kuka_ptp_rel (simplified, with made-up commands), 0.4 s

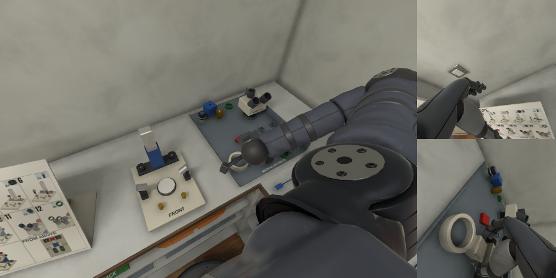R joints 55 84 -103 132 10 -84 84, 322 -449 57, -18 -46 -87, 94 -35 -1, 57, tips 15 11 125, 24 83 126, 6 82 125, -10 40 66, -22 39 59. L joints 103 47 -70 104 75 -96 54, 550 200 443, 0 0 -100, -100 0 0, 96, tips 15 12 123, 21 -106 124, 4 -106 125, -13 -107 122, -28 -104 102. Torso joints 737. Base. Head -40 50. Camera 109 -50 643, 49 -41 -77, -64 -76 0

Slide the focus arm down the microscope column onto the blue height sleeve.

R: PTP_REL {A1 -1.58, A2 -1.73, A3 -0.74, A4 -2.12, A5 -1.83, A6 0.72, A7 1.79}
R: GRIP(56.3)
L: PTP_REL {A1 -0.01, A2 -0.04, A3 -0.02, A4 -0.06, A5 -0.02, A6 0.01, A7 -0.02}
